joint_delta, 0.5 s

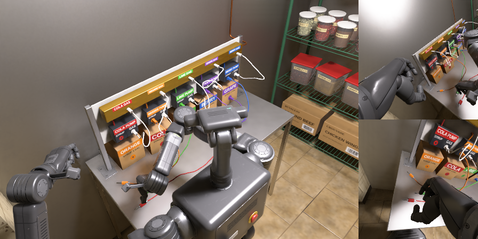R joints 98 -11 -95 112 61 -105 147, 313 146 145, 9 23 -97, 93 -37 0, 19, tips 16 23 106, 17 70 108, 6 44 74, -10 40 66, -22 39 59. L joints 69 80 -10 111 117 -81 13, 336 311 456, 21 -42 -88, -78 46 -41, 18, tips 17 -24 106, 17 -70 108, 6 -44 74, -10 -40 66, -21 -39 60. Torso joints 309. Base. Camera -333 405 1103, 61 -47 -64, -65 -76 -6

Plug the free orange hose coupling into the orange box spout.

R448546494429424543392501t500499500i500501500m500500500r500500499l500500499 L492505504497504503494501t500500500i500500500m500500500r500500500l500500500
